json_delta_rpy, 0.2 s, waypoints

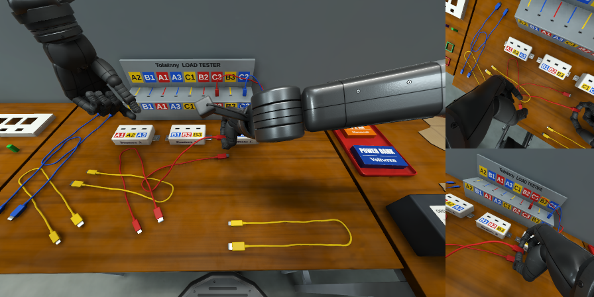R 505 -1 97, 6 30 -95, 100 5 8, 2, tips 18 35 106, 19 58 108, 7 45 63, -10 42 57, -22 41 51. L 479 188 213, -30 -64 -71, -30 -64 70, 10, tips 15 -28 124, 15 -65 125, 6 -43 74, -10 -40 66, -21 -39 60. Base. Head 0 36. Camera 201 1 423, 64 0 -76, 0 -100 0

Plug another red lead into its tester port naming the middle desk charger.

{"right": {"position": {"x": 9.8, "y": 13.5, "z": 18.7}, "rotation": {"roll": 8.0, "pitch": 0.0, "yaw": -7.0}, "grip": 0.00, "thumb": {"thumb_x": 1.0, "thumb_y": 8.9, "thumb_z": -4.6}, "index": {"index_x": 1.1, "index_y": -8.4, "index_z": -5.1}, "middle": {"middle_x": 0.0, "middle_y": 0.6, "middle_z": -0.7}, "ring": {"ring_x": -0.3, "ring_y": 0.0, "ring_z": 0.0}, "little": {"little_x": 0.5, "little_y": -0.4, "little_z": -0.4}}, "left": {"position": {"x": 4.1, "y": -42.4, "z": -0.2}, "rotation": {"roll": -0.2, "pitch": 0.0, "yaw": 0.1}, "thumb": {"thumb_x": 0.0, "thumb_y": 0.6, "thumb_z": -0.1}, "index": {"index_x": -0.2, "index_y": -0.6, "index_z": 0.0}, "middle": {"middle_x": -0.1, "middle_y": 0.0, "middle_z": 0.0}, "ring": {"ring_x": -0.1, "ring_y": -0.1, "ring_z": -0.3}, "little": {"little_x": 0.3, "little_y": 0.1, "little_z": 0.1}}, "base": {"forward": 0.0, "left": -0.1, "turn_left": 0.0}, "head": {"pan": -0.2, "tilt": 0.0}}
